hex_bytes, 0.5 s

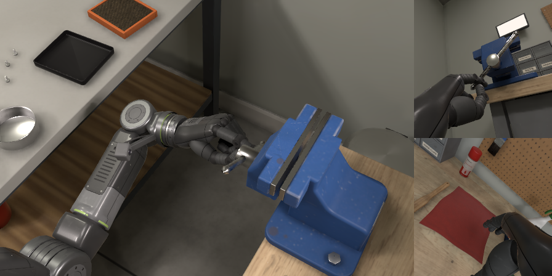R -145 400 -222, 0 100 0, 85 0 -52, 96, tips 15 -12 123, 21 106 124, 4 106 125, -13 107 122, -28 104 102. L 60 668 440, 72 34 -60, -47 88 -7, 0, tips 33 -78 95, 35 -103 123, 5 -40 64, -10 -37 59, -22 -37 55. Camera 1518, 0 80 60, 100 0 0

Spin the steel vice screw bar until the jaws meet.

7FF8007FE800800802000800800800800800800800800800800800800800800800B0F4B56B97FF802801FFF8008008007C97DA801800800800800800800800800800
